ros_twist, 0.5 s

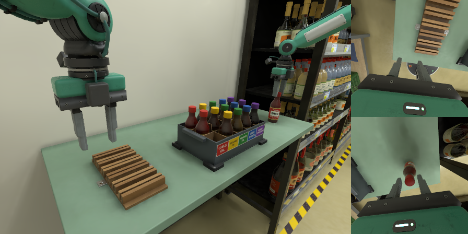R 479 -522 148, 0 0 -100, 0 -100 0, 44. L 367 339 182, 0 0 -100, 8 -100 0, 44. Base. Camera 7 407 353, 77 -53 -35, -56 -83 2

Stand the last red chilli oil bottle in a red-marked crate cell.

right_twist: {linear: {x: 0.001, y: 0.000, z: -0.003}, angular: {x: 0.00, y: 0.00, z: 0.00}}
right_gripper: {position: 0.017}
left_twist: {linear: {x: 0.000, y: 0.000, z: 0.000}, angular: {x: 0.00, y: 0.00, z: 0.00}}
left_gripper: {position: 0.044}
cmd_vel: {linear: {x: 0.000, y: 0.000}, angular: {z: 0.000}}
